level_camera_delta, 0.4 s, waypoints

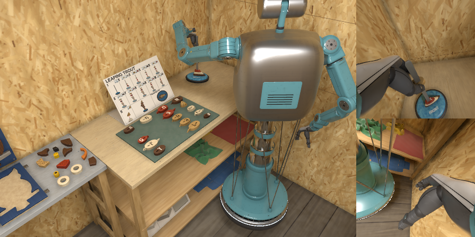R 741 1313 1417, -5 96 -27, -29 25 92, 96, tips 15 -12 123, 21 106 124, 4 106 125. L 88 848 1920, 36 93 -11, -29 0 -96, 9, tips 17 -28 125, 16 -61 126, 6 -44 66. Base. Camera 1950, -3 61 79, 100 5 0

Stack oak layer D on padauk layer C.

R500500500t500500500 L500587501500500500491t500493498i501505499m500500501 B500500500
